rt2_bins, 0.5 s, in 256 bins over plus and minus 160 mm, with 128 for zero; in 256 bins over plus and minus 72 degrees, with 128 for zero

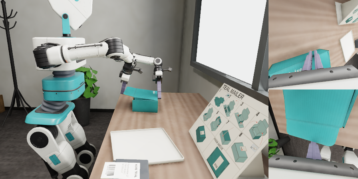R 372 173 884, -21 36 -91, -16 -93 -33, 0. L 627 147 860, 1 -53 -85, -11 -85 52, 10. Base. Camera 449 -1126 1249, 0 97 -26, 100 0 1

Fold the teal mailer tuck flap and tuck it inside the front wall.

0 128 129 130 129 136 126 255 132 128 132 128 131 125 245 128 128 128
